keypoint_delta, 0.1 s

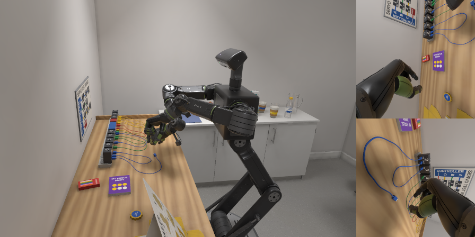R -112 680 1387, -17 75 64, -95 5 -31, 13, tips 15 27 125, 15 67 125, 7 44 74, -10 40 66, -21 39 59. L -104 494 1030, -28 86 -44, 83 -2 -56, 8, tips 16 -30 125, 15 -62 126, 6 -43 74, -10 -40 66, -21 -39 59. Base. Camera 781, 1 35 94, 100 -3 0

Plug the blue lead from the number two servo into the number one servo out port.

R507537498487484517480484511t500500500i499500500m500499499r500500500l500500499 L532479470526504499515506499t500500500i501500500m500500499r500500500l500500500
